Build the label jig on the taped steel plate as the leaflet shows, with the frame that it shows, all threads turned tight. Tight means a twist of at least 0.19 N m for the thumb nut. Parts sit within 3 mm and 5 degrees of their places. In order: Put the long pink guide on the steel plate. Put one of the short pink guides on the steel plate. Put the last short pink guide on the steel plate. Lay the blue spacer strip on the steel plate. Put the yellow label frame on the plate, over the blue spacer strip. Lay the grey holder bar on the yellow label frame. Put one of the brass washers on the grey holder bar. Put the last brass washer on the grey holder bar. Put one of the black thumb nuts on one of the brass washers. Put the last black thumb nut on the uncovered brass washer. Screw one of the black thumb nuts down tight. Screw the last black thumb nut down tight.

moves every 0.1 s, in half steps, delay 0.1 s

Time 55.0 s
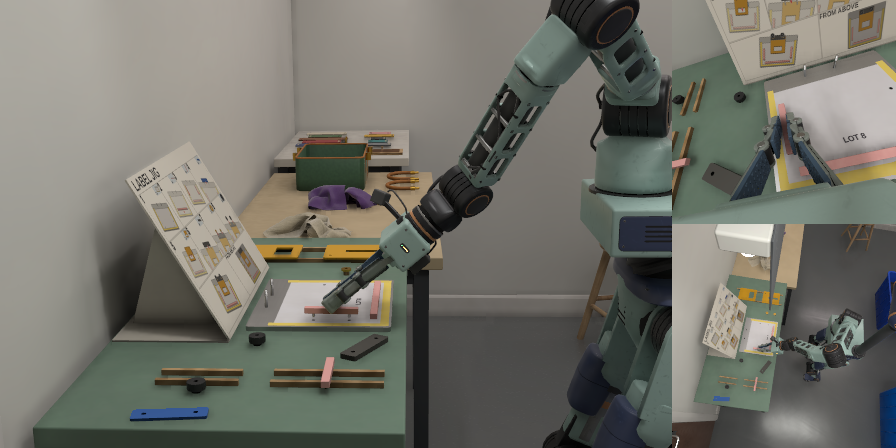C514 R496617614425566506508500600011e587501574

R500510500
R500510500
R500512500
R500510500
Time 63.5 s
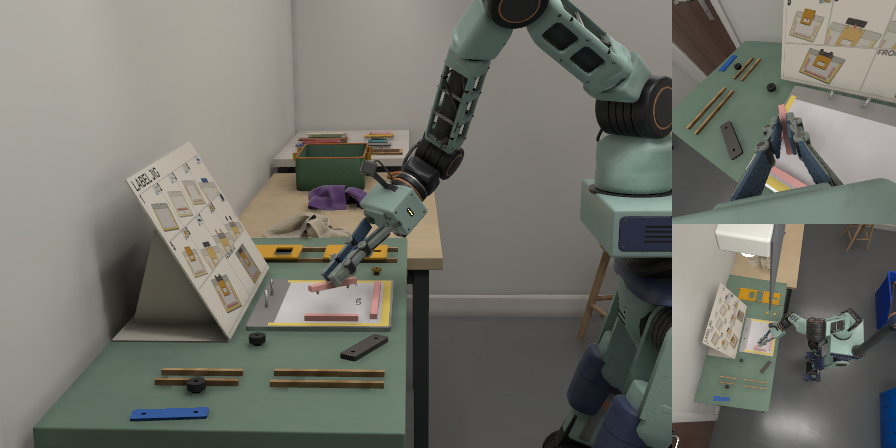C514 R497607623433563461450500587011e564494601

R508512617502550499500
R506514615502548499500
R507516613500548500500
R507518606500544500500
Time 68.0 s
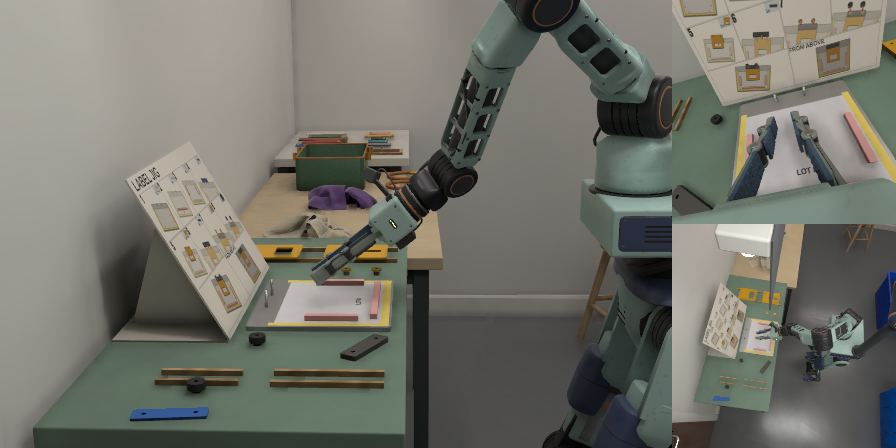C514 R490611632421562504505500600027e571495590

R458494387
R458496387499496502500e535512464
R458498389499496502500e528516469
R458500389
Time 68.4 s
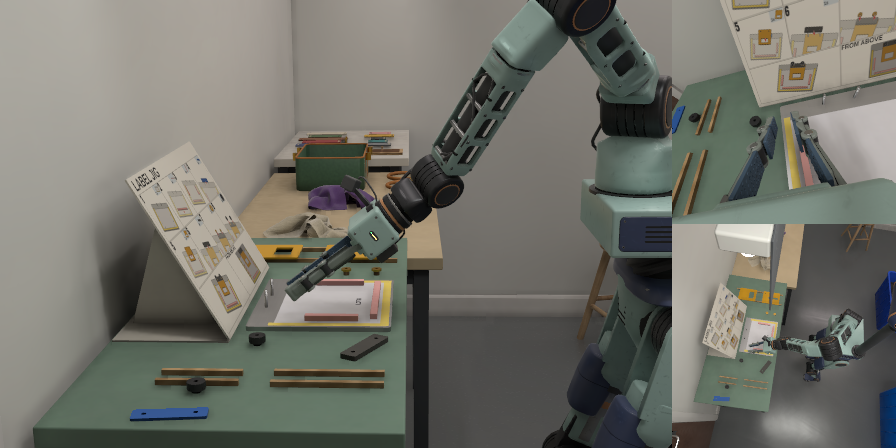C514 R481610608420561502502500600027e581497580

R458498387501496502500
R458498387
R456500390499496502500
R456500390499496502500
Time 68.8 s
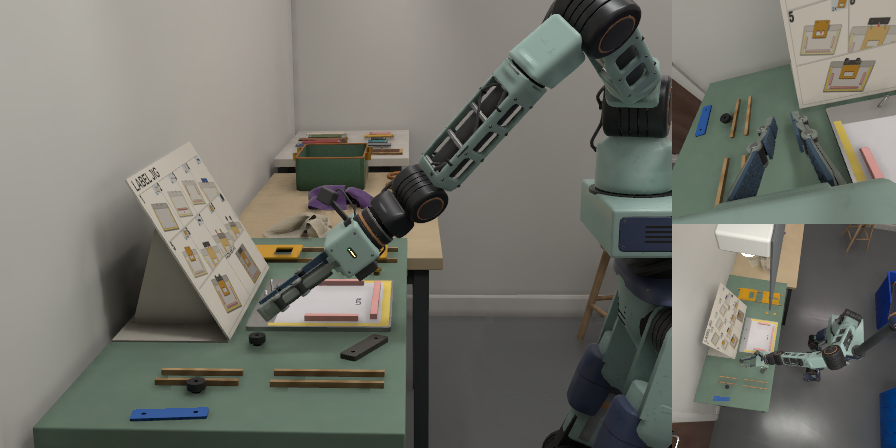C514 R471609583420560500500500600027e587504572

R458502389499496502500
R458502389499496502500
R458504387501496502519
R458506389501496502500
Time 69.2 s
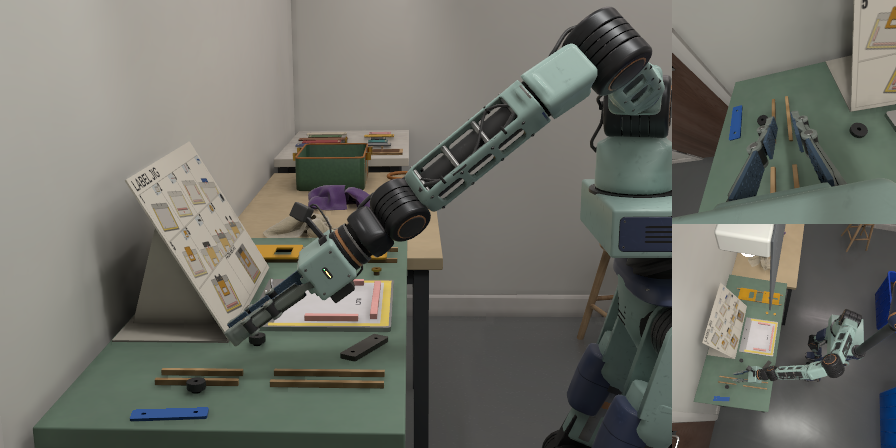C514 R462610559419559498498500600027e589516566

R458506389499494502500
R458504396
R461504407499496502500e474580504
R475504430e476564505
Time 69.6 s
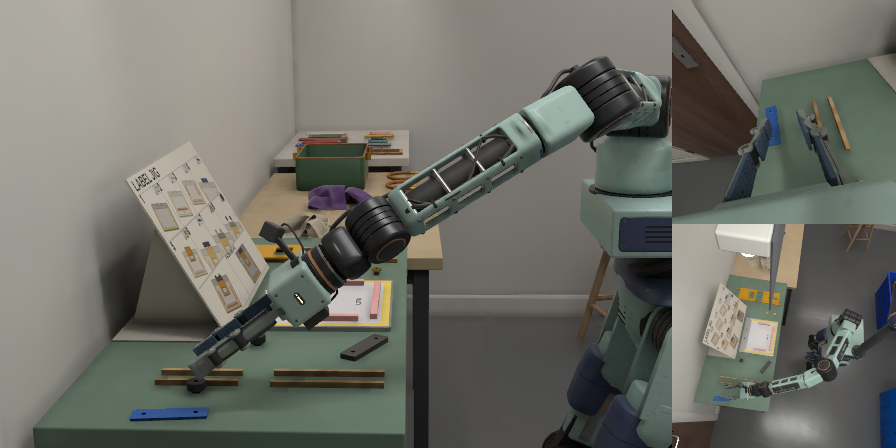C514 R452611536419558497496500600046e586532563

R485504457
R490498482499498502500
hold
hold
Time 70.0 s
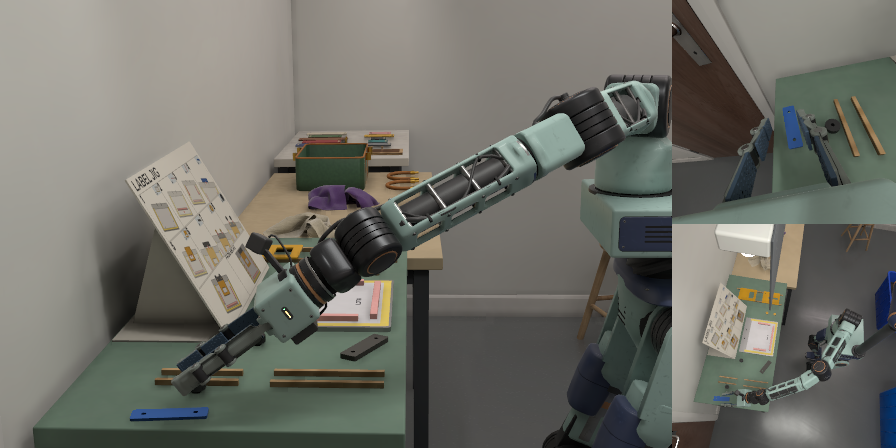C514 R449612527418558496495500600046e582542565

hold
hold
R494508502
R487518506500502500500
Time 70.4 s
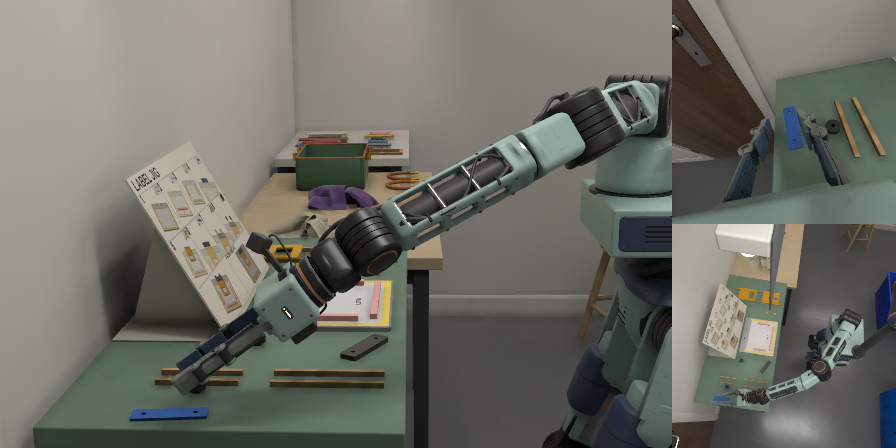C514 R449612527418557495494500600046e582541565

R482528510500504500500
R480534510500504500500
R483534505
R486532502
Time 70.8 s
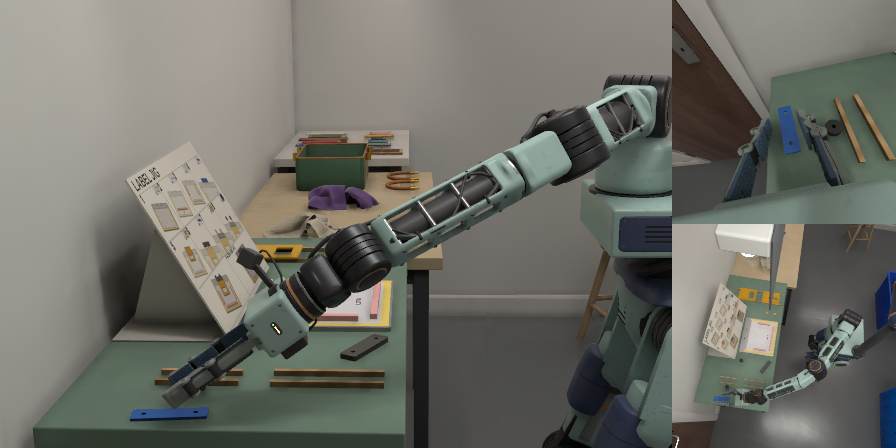C514 R445618529418557497497500600046e578548567

R490524501
R494516500
R498508499500500500500
hold
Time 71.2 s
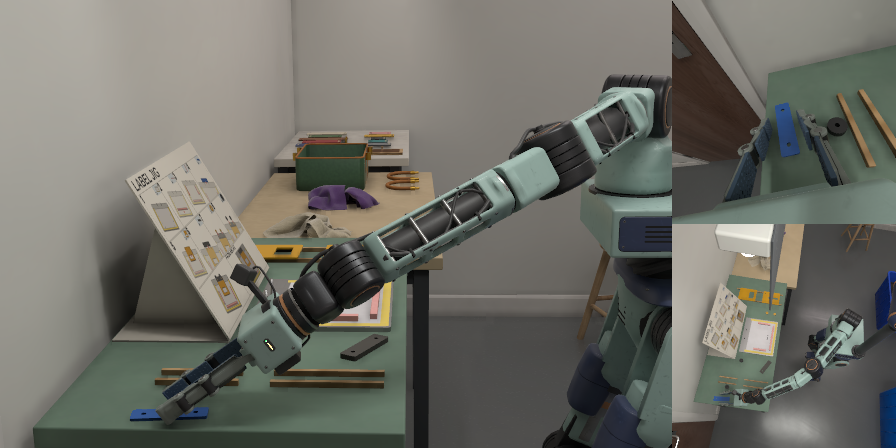C514 R444622529418557497497500600046e574553570

hold
R500500500500500500460
R500500500500500500460
R500500500500500500460
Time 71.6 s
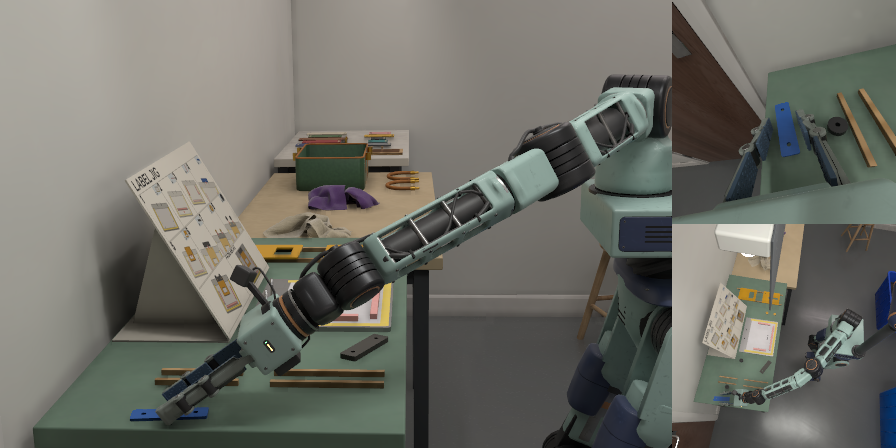C514 R444623529418557497497500600039e574554571

R500500500500500500466
R500500500
hold
R500498500
R500490500
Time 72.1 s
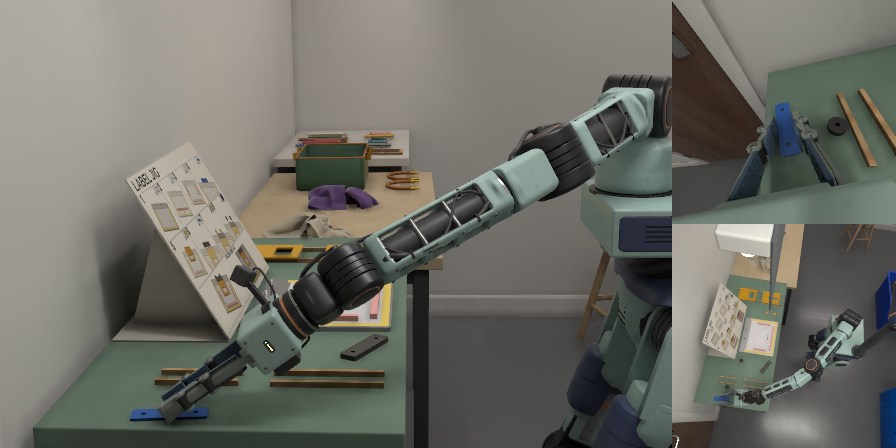C514 R444623529418557497497500600027e574554571

R500478500
R500462500
R500454500
R500458500
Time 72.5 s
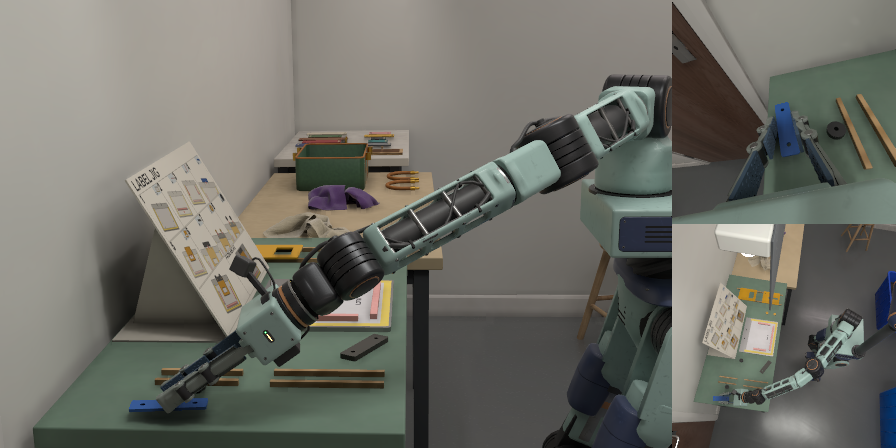C514 R443618529418557497497500600027e575550570

R500470500
R500484500
hold
hold
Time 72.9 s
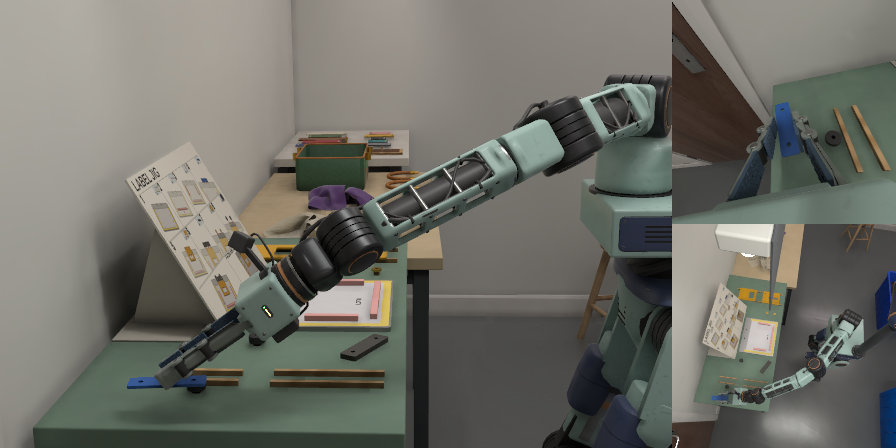C514 R444611529418557497497500600027e576544569

hold
R503496511500496500500
R508494527500490500500
R516488554500482500500
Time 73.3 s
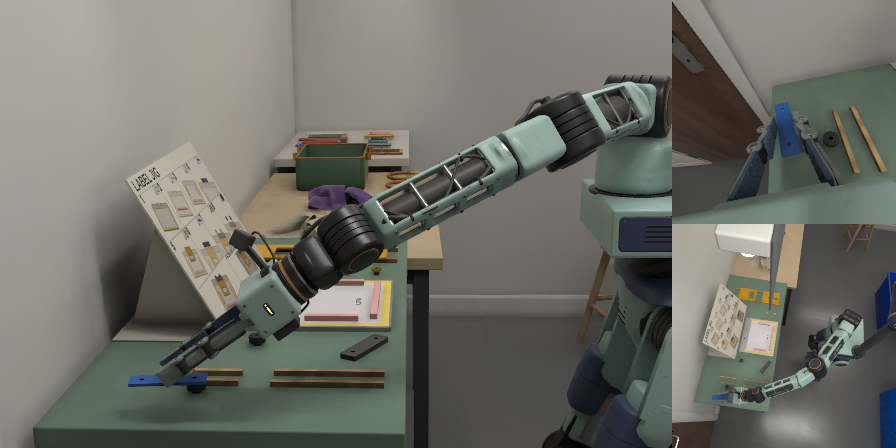C514 R444611531418557496495500600027e576543568

R524488574500476500500
R531488589502470499500
R534490598501464498500
R532488599501460498500e428382622
